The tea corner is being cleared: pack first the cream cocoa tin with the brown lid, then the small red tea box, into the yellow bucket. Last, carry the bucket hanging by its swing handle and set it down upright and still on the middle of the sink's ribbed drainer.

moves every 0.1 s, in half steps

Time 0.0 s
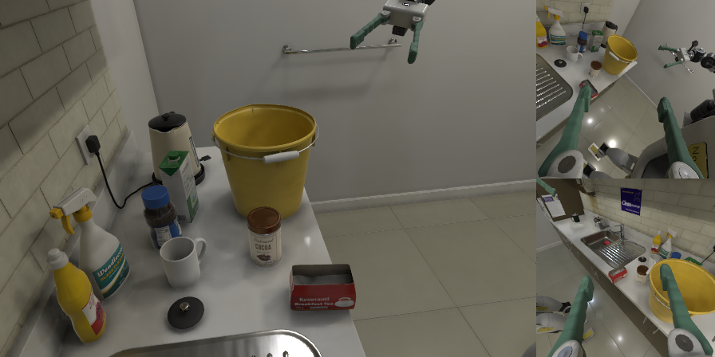C534 R564548456446540426417486553124e686510491 L577524328465552578574464557124e592510200

hold
R499510494499504498500
R496526486494510494500
R495546475491518492500
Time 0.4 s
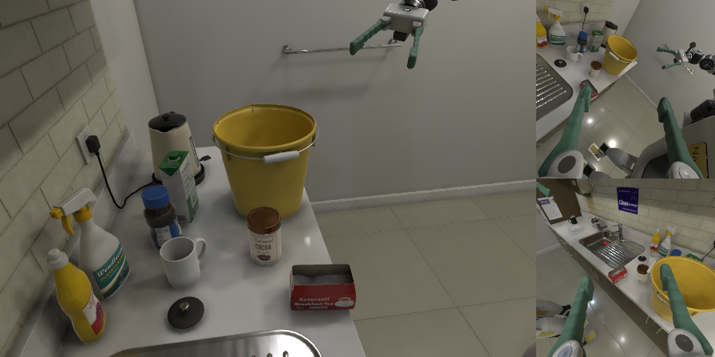C534 R563551454444539427418489556124e686511491 L577524328465551578574464557124e592510200

R493562467487524489497
R490572462485528486500
R490574462485528486500
R489574460485528486500e505526501
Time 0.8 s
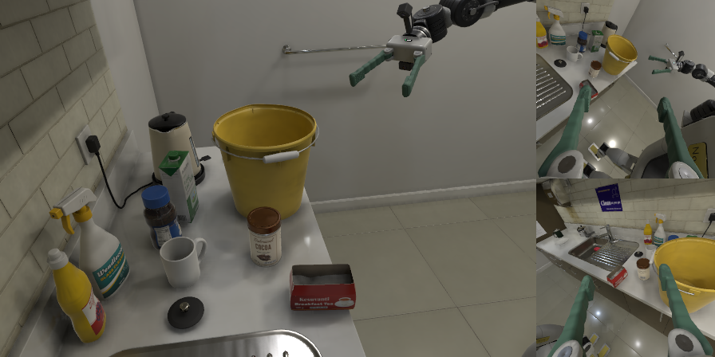C534 R561568445433537435432505573121e689517491 L577524328465552578574464557124e592510200

R486574460486530485500e497528506
R483576459488530484500
R476576458490530483496
R469578458492530479500
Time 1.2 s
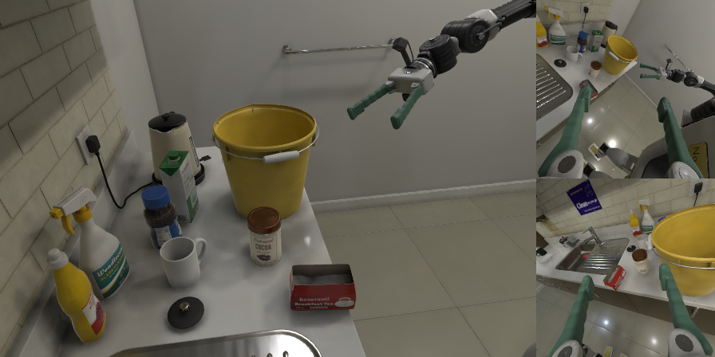C534 R556584436425541448452520585120e685522494 L577524328465552578574464557124e592510200

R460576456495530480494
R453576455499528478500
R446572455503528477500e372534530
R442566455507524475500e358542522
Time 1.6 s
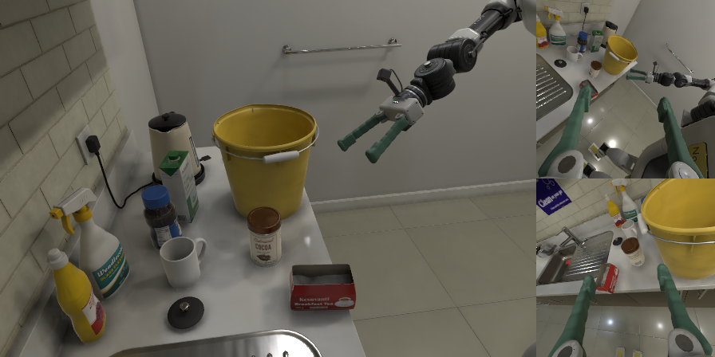C534 R547599427423551461471527592115e663528501 L577524328465552578574464557124e592510200

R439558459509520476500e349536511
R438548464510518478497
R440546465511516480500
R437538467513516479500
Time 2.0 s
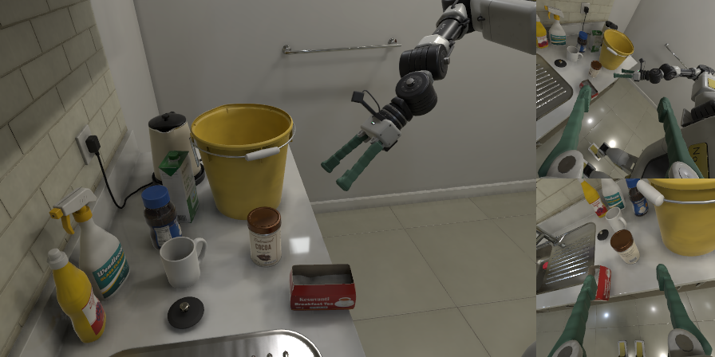C534 R534610419429566475488524596112e630535500 L577524328465552578574464557124e592510200

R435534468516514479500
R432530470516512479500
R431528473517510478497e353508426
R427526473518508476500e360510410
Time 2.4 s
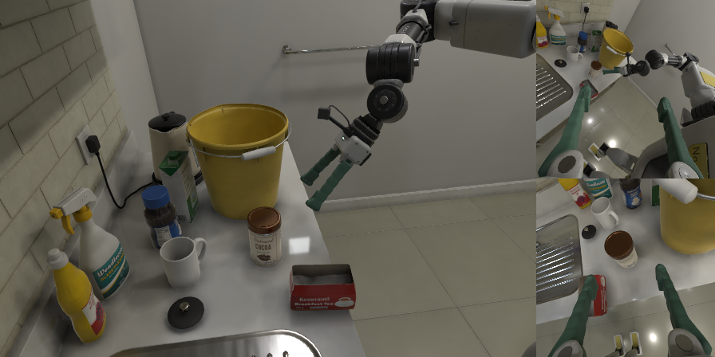C534 R518618412439579490500512599109e598537488 L577524328465552578574464557124e592510200

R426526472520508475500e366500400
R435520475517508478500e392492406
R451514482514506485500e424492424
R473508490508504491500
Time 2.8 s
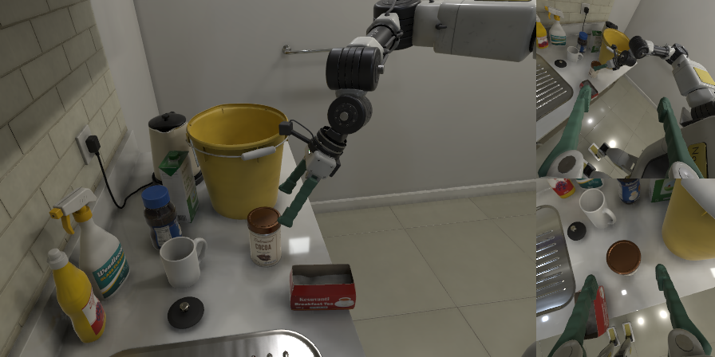C534 R505622407451587502506501600109e575536470 L577524328465552578574464557124e592510200

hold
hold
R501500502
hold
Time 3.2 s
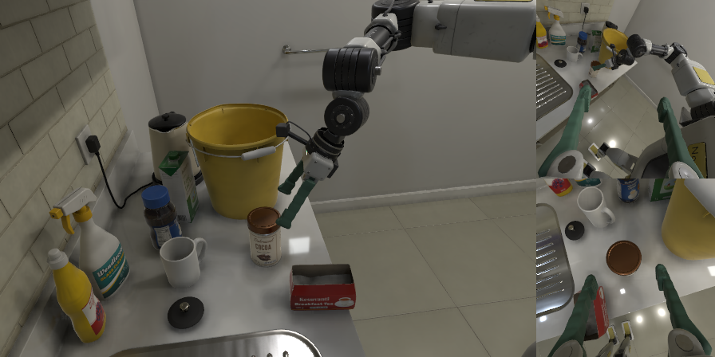C534 R505622407452588503506500600109e573536467 L577524328465552578574464557124e592510200

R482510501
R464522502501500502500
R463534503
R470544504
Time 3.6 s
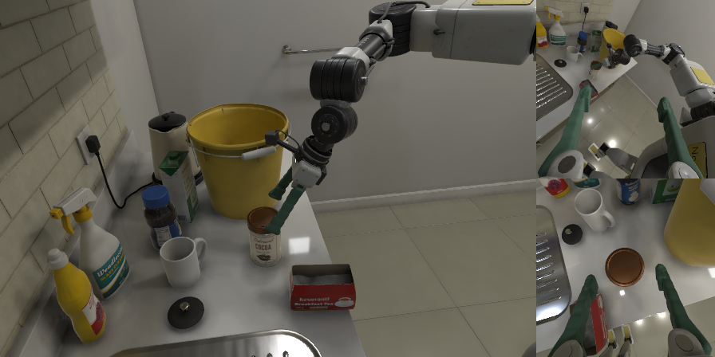C534 R498627407452587503506500600109e572538465 L577524328465552578574464557124e591510200

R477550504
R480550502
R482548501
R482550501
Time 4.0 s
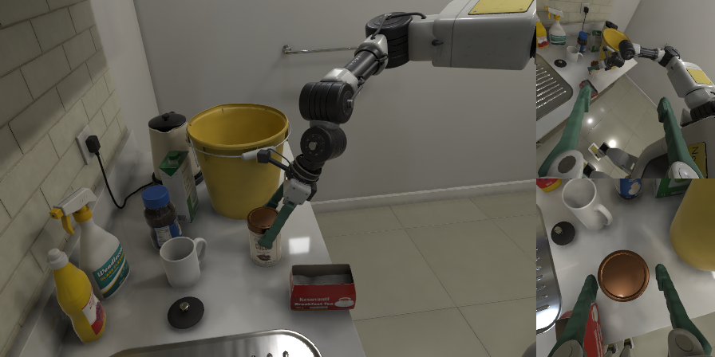C534 R494637408452587503506500600109e570544463 L577524328465552578574464557124e592510200

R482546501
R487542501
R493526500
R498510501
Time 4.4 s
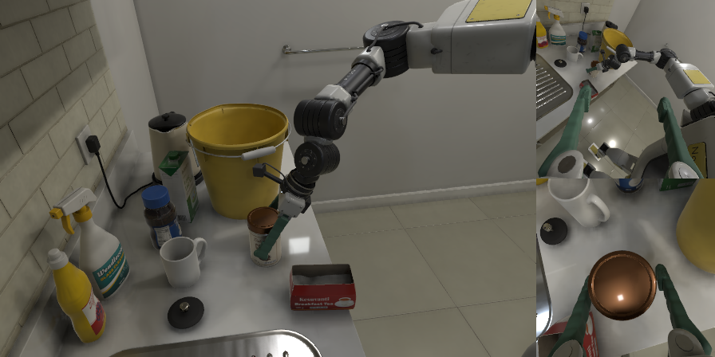C534 R491646408451587503506500600109e570549461 L577524328465552578574464557124e591510200

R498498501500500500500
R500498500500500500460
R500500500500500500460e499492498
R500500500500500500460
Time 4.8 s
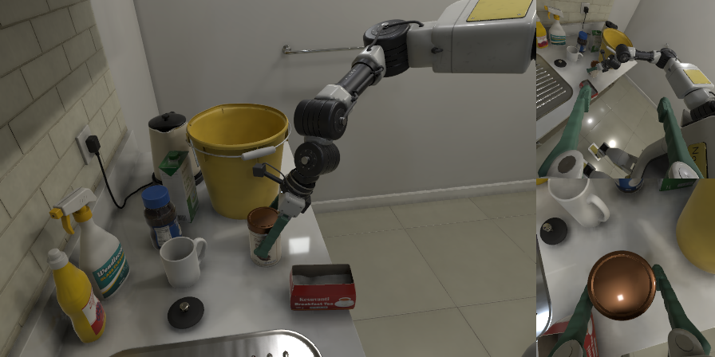C534 R491645408451587503506500600091e570548461 L577524328465551578574464556124e592510200

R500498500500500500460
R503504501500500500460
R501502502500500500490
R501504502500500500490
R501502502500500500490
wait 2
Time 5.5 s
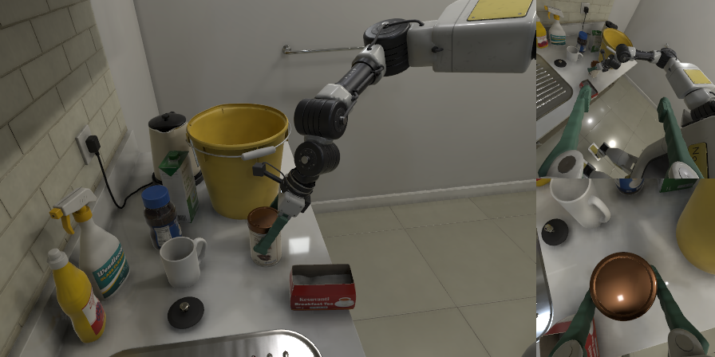C534 R491645408451587503506500600078e570548461 L577524328465551578574464557124e592510200

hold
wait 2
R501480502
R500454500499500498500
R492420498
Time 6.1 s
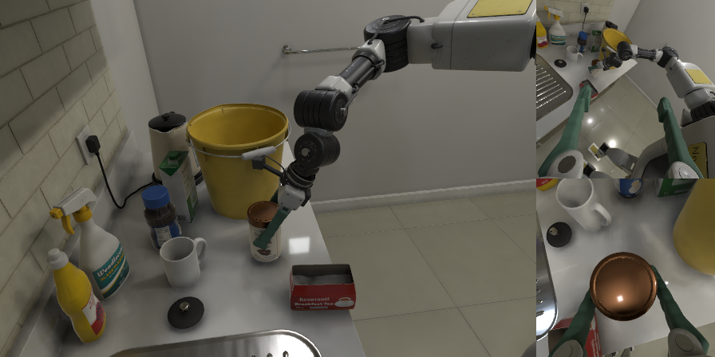C534 R491639408452588503506500600078e570546462 L577524328465552578574464557124e592510200

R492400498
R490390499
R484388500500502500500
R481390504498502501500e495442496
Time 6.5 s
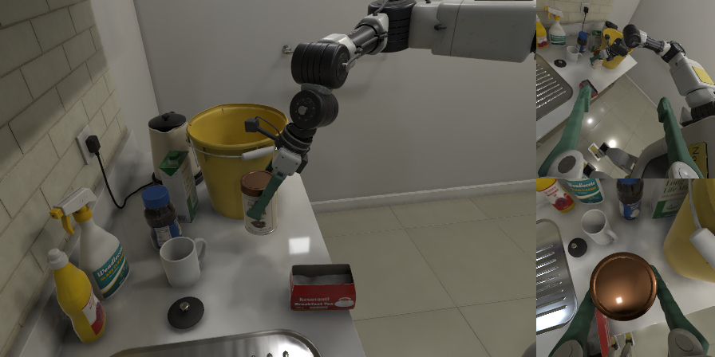C534 R489619408452587503507500600078e569536463 L577524328465551578574464556124e592510200

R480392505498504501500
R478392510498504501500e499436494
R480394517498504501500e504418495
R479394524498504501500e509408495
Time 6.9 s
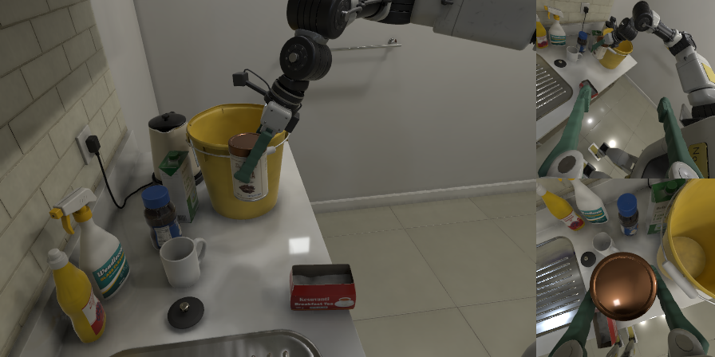C534 R484593411451587503509502600078e570521462 L577524328465551578574464556124e592510200

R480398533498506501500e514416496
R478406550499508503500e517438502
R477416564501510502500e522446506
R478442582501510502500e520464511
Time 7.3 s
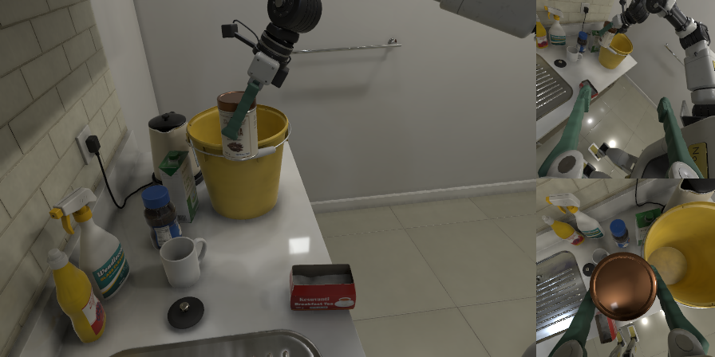C534 R479575423451587505516503599078e574506462 L577524328465552578574464557124e592510200

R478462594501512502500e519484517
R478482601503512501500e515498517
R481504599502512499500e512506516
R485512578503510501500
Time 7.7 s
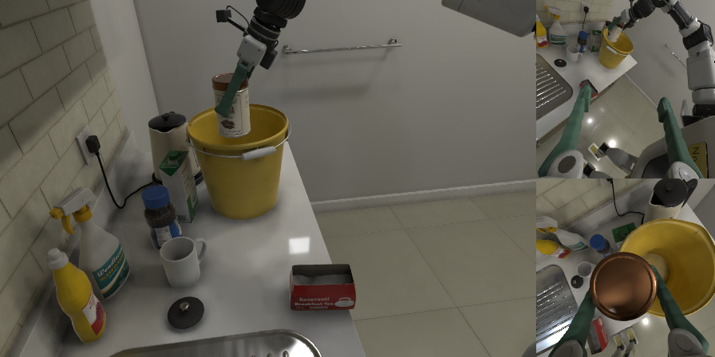C534 R474573444452587510524502597078e577505466 L577524328465552578574464557124e592510200

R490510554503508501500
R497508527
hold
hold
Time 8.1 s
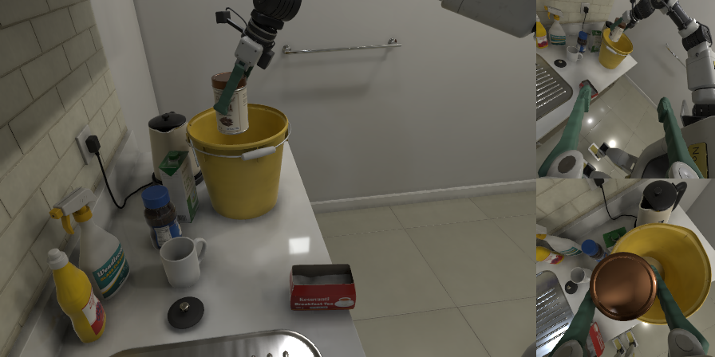C534 R473574449452587512526501596078e577506467 L577524328465552578574464557124e592510200

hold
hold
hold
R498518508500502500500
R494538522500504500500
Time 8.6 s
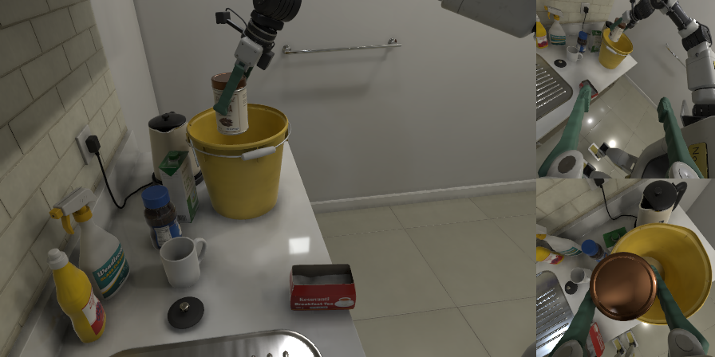C534 R473575450452587512527501596078e577507467 L577524328465551578574464556124e592510200

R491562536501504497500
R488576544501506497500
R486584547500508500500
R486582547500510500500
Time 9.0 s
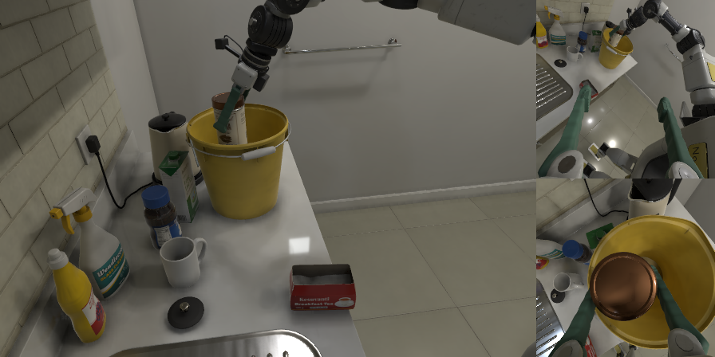C534 R470592459454588515531501595078e575515468 L577524328465552578574464557124e592510200

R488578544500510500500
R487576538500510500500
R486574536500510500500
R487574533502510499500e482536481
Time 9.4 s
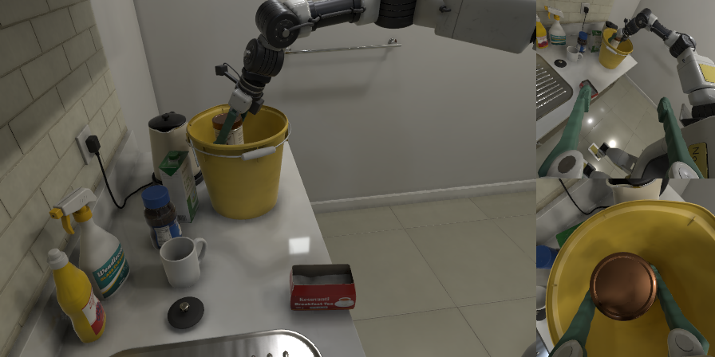C534 R467609468456588518538501592078e572524465 L577524328465552578574464557124e592510200

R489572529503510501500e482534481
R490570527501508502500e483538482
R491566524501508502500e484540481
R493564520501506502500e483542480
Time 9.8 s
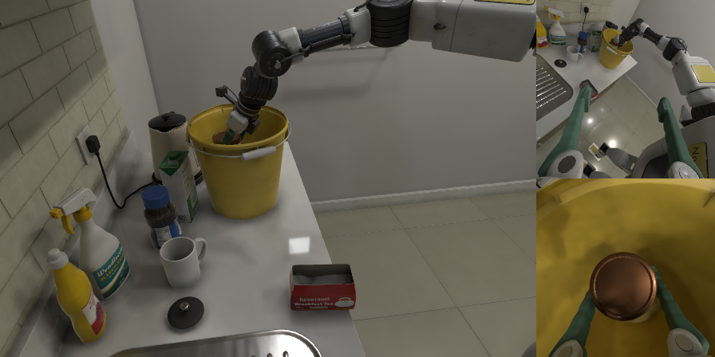C534 R465625474457588521544500590078e568532461 L577524328465552578574464557124e592510200

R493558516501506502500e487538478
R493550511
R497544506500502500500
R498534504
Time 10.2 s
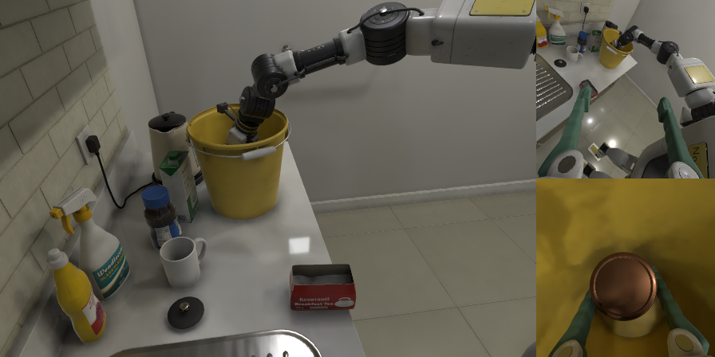C534 R463637477458588523547500588078e565540456 L577524328465552578574464557124e592510200

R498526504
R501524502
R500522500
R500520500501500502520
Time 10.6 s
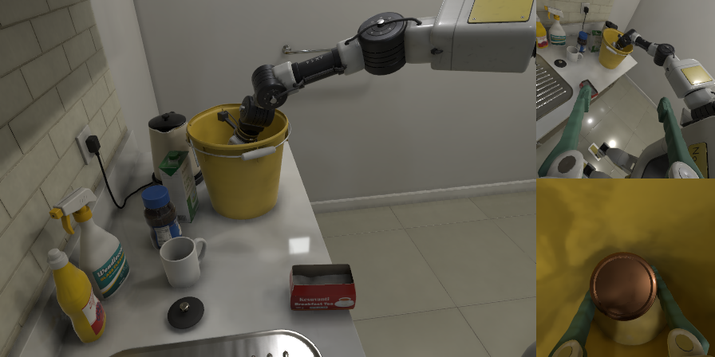C534 R463642477458588523547500588078e564545453 L577524328465552578574464557124e592510200

R500510500
R502502499
hold
hold
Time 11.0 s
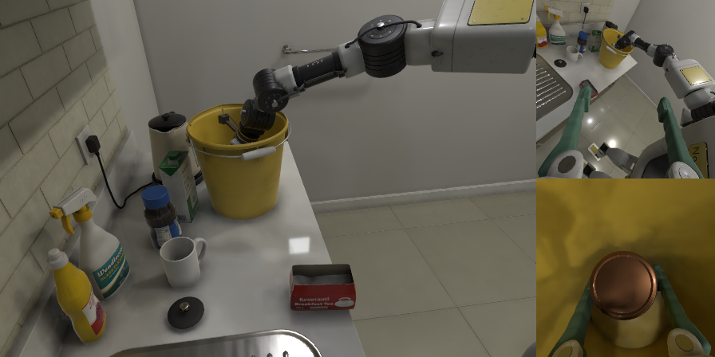C534 R463644477457587523547500588098e564545453 L577524328465551578574464557124e592510200

hold
hold
hold
R503476498
R507452496
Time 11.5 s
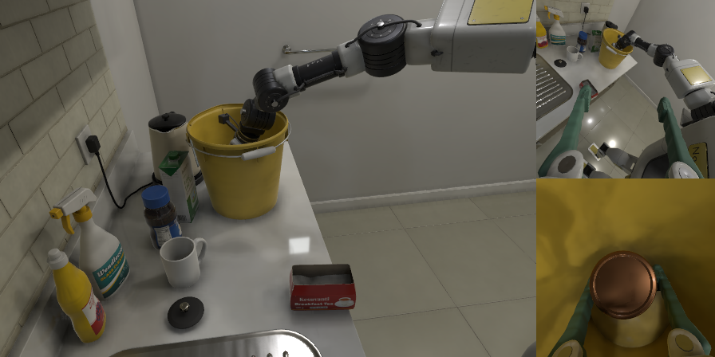C534 R463643477457587523547500588098e565544454 L577524328465552578574464557124e592510200

R510432494
R514426492499500498500
R516420491
R518420487499500498497
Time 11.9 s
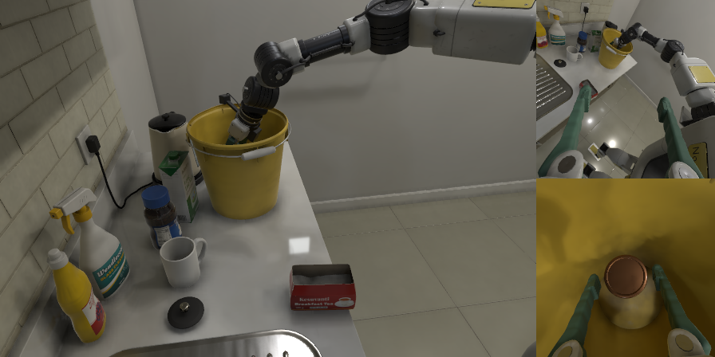C534 R466627475457587523547500588098e569534462 L577524328465551578574464556124e592510200

R520420483496498498500
R525418479496498498490
R529416474495496496500e522448522
R532416468495494496500
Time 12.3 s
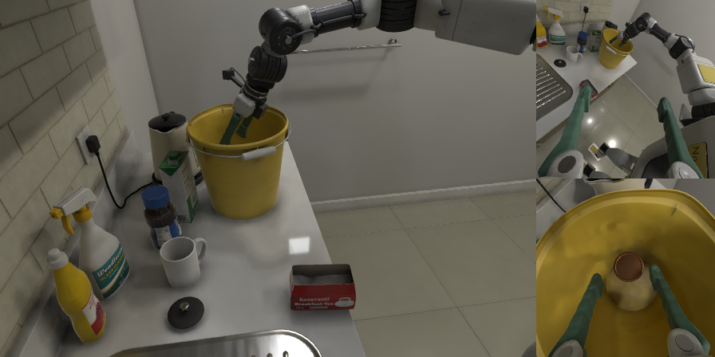C534 R471609471457588520545502589087e574523468 L577524328466551578574464556124e592510200

R539418459495494496500
R543420450494494494500
R546428441496492493500
R551438429496490493500
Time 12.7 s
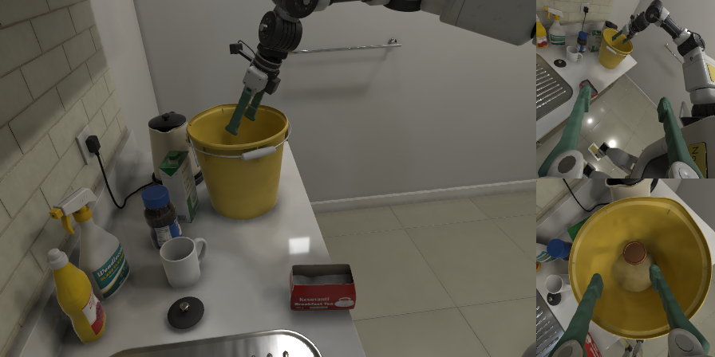C534 R481592460459590515541503591087e580515473 L577524328465551578574464556124e592510200

R554454418495488491500e511458498
R557470411497488490500e506450490
R557488407498488489500e500456484
R559504406498486489500e492462479
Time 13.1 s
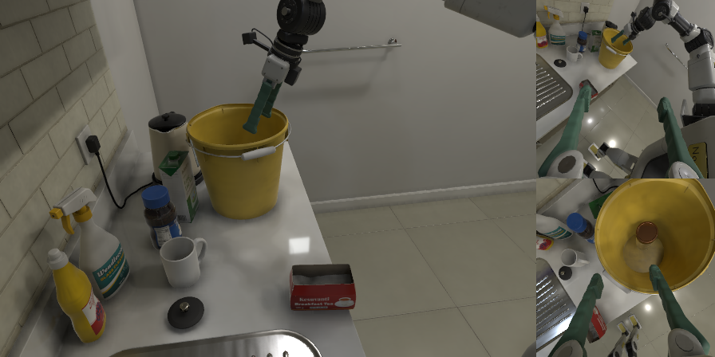C534 R493585442462592510533503595087e582506472 L577524328466552578574464556124e592510200

R558516404498486489500e491466477
R557526407498488489500e486478476
R556534410498488489500
R554540411497486490500
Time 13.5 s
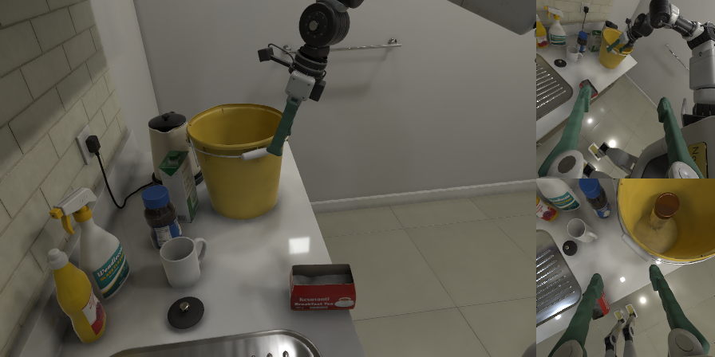C534 R505589422467594507524501597087e579501467 L577524328465552578574464557124e591510200

R553546412498486492500
R553550416498488492500
R551552417497490490500
R551556417497490490500e464514458
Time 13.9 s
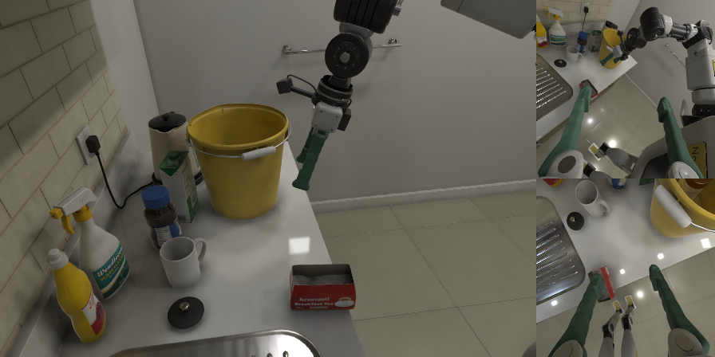C534 R517600404472596503515502599087e573504461 L577524328465552578574464557124e592510200

R552560421498488492500e464514454
R548562424499488494500
R547566426499490494500
R544570428497492495500
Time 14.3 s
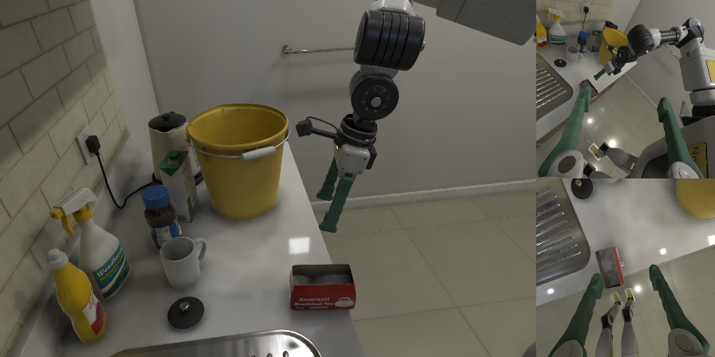C534 R527613387477597500507501600087e564509450 L577524328465552578574464557124e592510200

R537578437497492495500
R530582448498494497500
R517570465499496498500
R509552479499496498500
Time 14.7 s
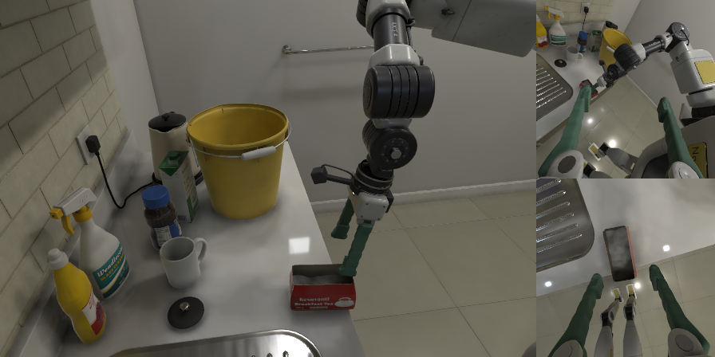C534 R534630375479598499503502600087e558520440 L577524328465552578574464557124e592510200

R502526492
R502508499
R500500500
hold
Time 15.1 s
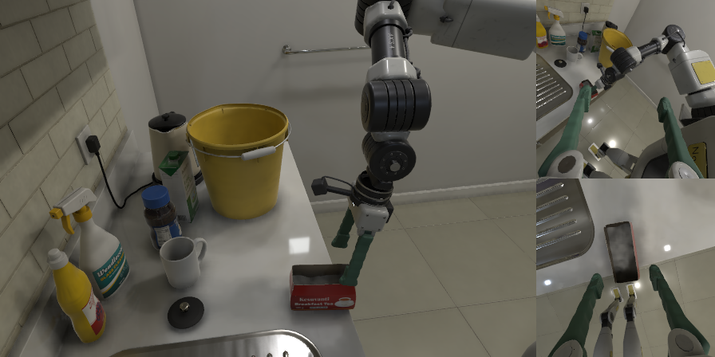C534 R534634374480598498501502600087e557522439 L577524328465552578574464557124e592510200

R500502500
R499516498
R497532499501500497500
R498546501501500495500
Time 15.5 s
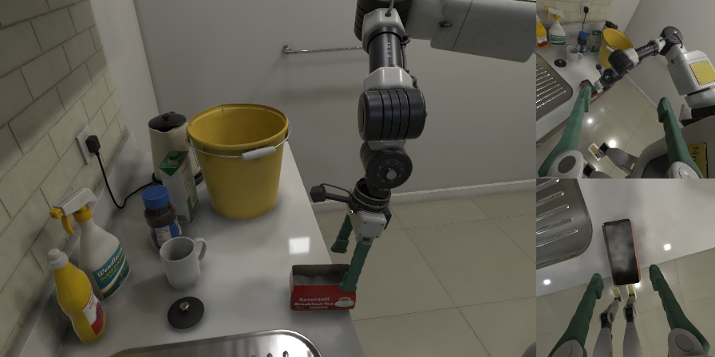C534 R534638374481598499502502600087e556525438 L577524328465552578574464557124e592510200

R496550500501500495500
R495548499502500496500
R493542500501500497500
R495536499501500497500
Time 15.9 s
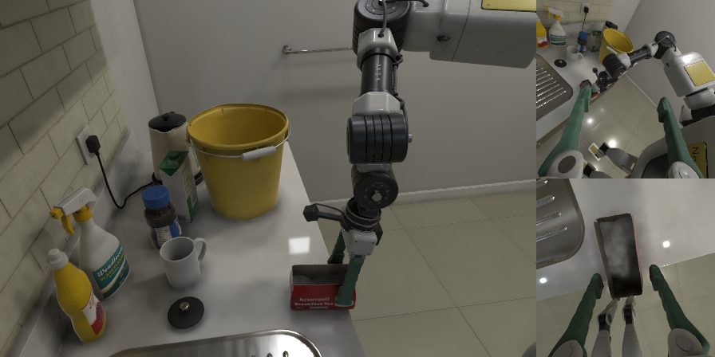C534 R533648374485599500502500600087e555531435 L577524328465552578574464557124e592510200

R497530499501500497500
R496518498
hold
R500500500500500500500
R501498502500500500460
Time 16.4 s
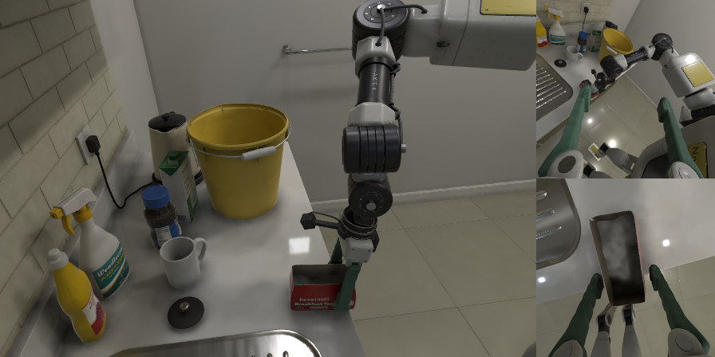C534 R532652374486599500502500600087e555534433 L577524328465552578574464557124e592510200

R500500500500500500460
R500500500500500500460
hold
R500500500500500500460
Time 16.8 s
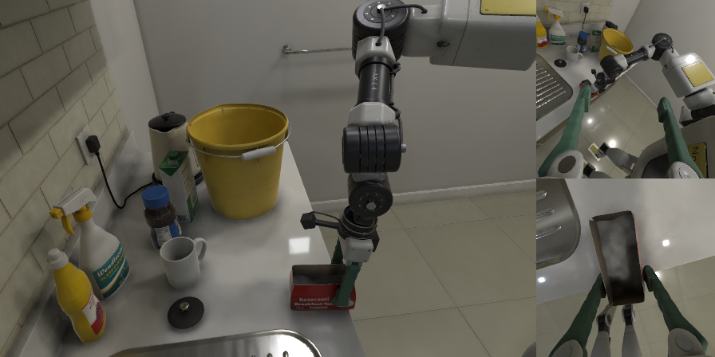C534 R532652374486599500502500600065e555534434 L577524328465552578574464557124e592510200

R500500500500500500460
R500500500500500500490
R500500500500500500490
R500500500500500500490
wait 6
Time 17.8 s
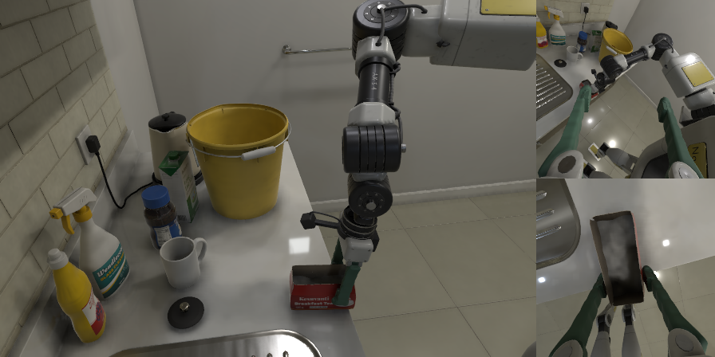C534 R532652374486599500502500600062e555534434 L577524328465552578574464557124e592510200

R500478500
R501452502
R498424508500498500500e507446517
R499408519e511434523
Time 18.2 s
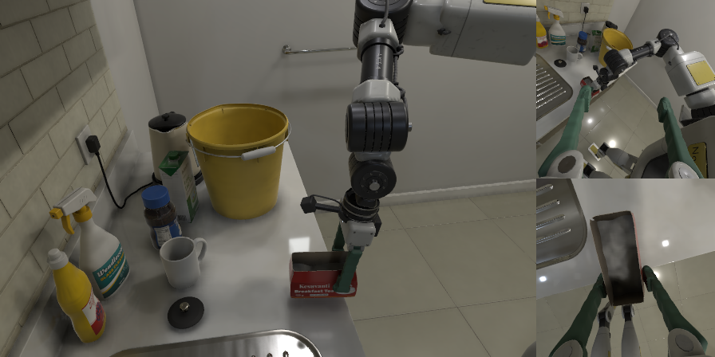C534 R532640375486599500501500600062e556528436 L577524328465551578574464556124e592510200

R495402531503496501500e519432533
R493406543504496502500e524436537
R489406553505494504500
R490414562505492501500
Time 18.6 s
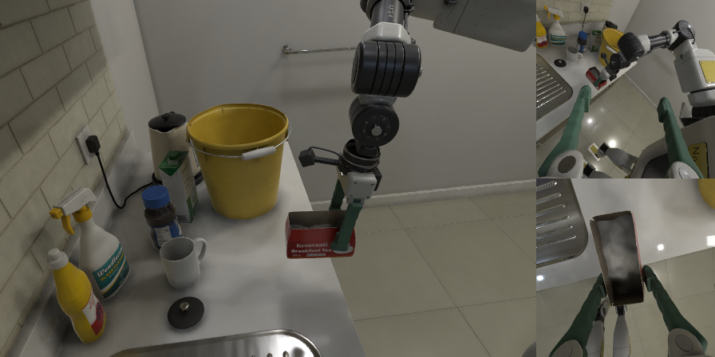C534 R531619385483599502497498600062e561514445 L577524328466551578574464556124e592510200

R483416566504490502500
R480420569505490504500e545444550
R477424571505488504500e549438545
R472428574503488505500e550452547
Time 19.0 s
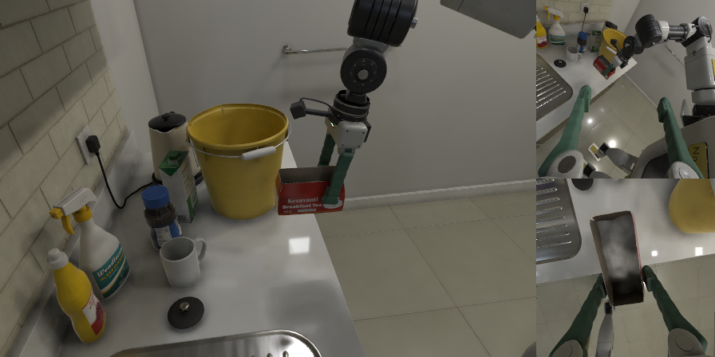C534 R527604398481598503489495599062e571502457 L577524328465551578574464556124e592510200

R467434575500486504500
R462438578500484504500
R456440579499484505500
R454446580499482505500
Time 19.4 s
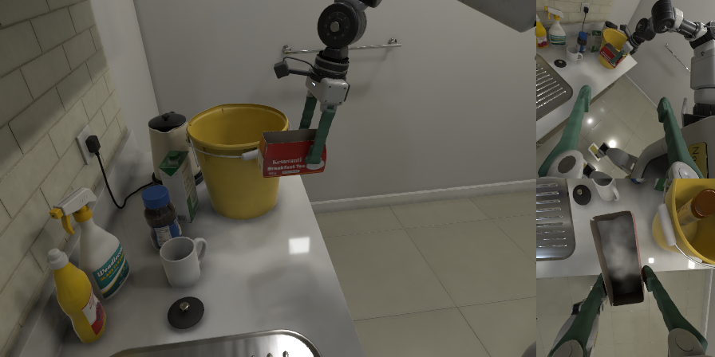C534 R517589417478597499477496597062e582499468 L577524328465551578574464556124e592510200

R451450579500482507500
R449452580500484507500e531494526
R448458581500484507500e523492519
R447466584500484504500e512498509
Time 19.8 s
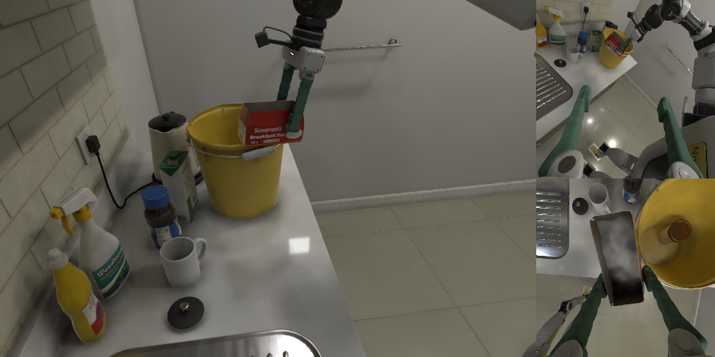C534 R506579435474596494464496593062e588499474 L577524328465551578574464557124e591510200

R446476587502484503500e503500501
R451490586504486502500e493500495
R460494570504488502500e491496492
R473498548503492501500
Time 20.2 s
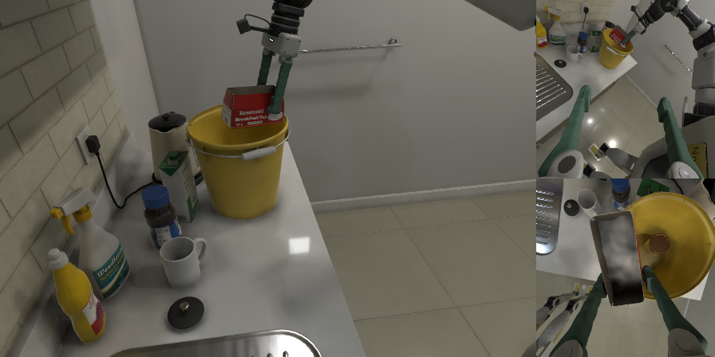C534 R496577451475596492455495589062e587498473 L577524328465552578574464557124e592510200

R488504523
R496500505
R500498500501500502500
hold
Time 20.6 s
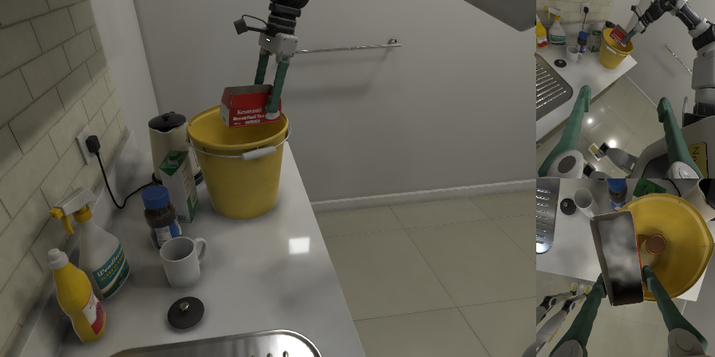C534 R495577453474596493454494589062e586498473 L577524328465551578574464557124e592510200

R499502503
R491520512
R482540524501500502500
R472564539504500502500
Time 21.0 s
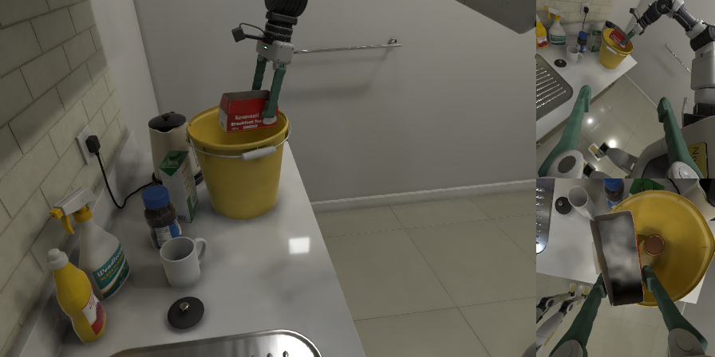C534 R493583457474596493454494589062e585500472 L577524328465551578574464557124e592510200

R468580549504500502500e475552501
R472592544503498501500
R482596533503494498500e474560494
R489594518501492495500
